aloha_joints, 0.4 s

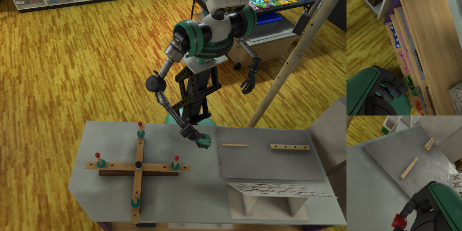R joints 5 45 -9 86 82 -65 -75, 435 -317 899, 12 3 -99, 39 92 7, 7, tips 15 32 124, 15 64 125, 7 45 63, -10 43 56, -22 42 50. L joints -50 23 18 128 63 -61 63, 224 218 915, 7 -91 -42, -50 -40 77, 52, tips 15 -13 124, 21 -80 125, 4 -81 125, -12 -80 121, -27 -83 110. Torso joints 413. Base. Camera 838 -891 2077, -46 37 -80, 54 84 8
[-0.874, 0.403, 0.321, 2.226, 1.092, -1.063, 1.091, 0.55, 0.015, -0.013, 0.124, 0.021, -0.080, 0.125, 0.004, -0.081, 0.125, -0.012, -0.080, 0.121, -0.027, -0.083, 0.110, 0.090, 0.778, -0.153, 1.506, 1.435, -1.140, -1.309, 0.08, 0.015, 0.032, 0.124, 0.015, 0.064, 0.125, 0.007, 0.045, 0.063, -0.010, 0.043, 0.056, -0.022, 0.042, 0.050, 0.413, 0.000, 0.000, 0.000]

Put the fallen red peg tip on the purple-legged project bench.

[-0.874, 0.403, 0.321, 2.226, 1.092, -1.063, 1.091, 0.55, 0.015, -0.013, 0.124, 0.021, -0.080, 0.125, 0.004, -0.082, 0.125, -0.012, -0.080, 0.122, -0.027, -0.082, 0.109, -0.089, 0.775, -0.064, 1.634, 1.432, -0.963, -1.556, 0.00, 0.016, 0.043, 0.120, 0.017, 0.052, 0.122, 0.007, 0.045, 0.063, -0.010, 0.043, 0.056, -0.021, 0.041, 0.051, 0.413, 0.000, 0.000, 0.000]
